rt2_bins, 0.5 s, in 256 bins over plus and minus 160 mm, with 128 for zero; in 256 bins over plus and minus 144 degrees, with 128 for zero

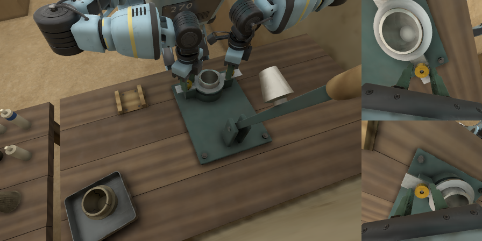R 440 -132 75, 1 1 -100, -64 77 0, 38. L 438 31 77, -1 0 -100, -78 63 1, 38. Base. Camera 854 -270 602, -47 11 -88, 30 95 -4

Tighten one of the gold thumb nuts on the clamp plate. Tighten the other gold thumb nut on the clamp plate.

0 128 128 128 128 128 138 255 128 128 128 128 128 138 255 128 128 128
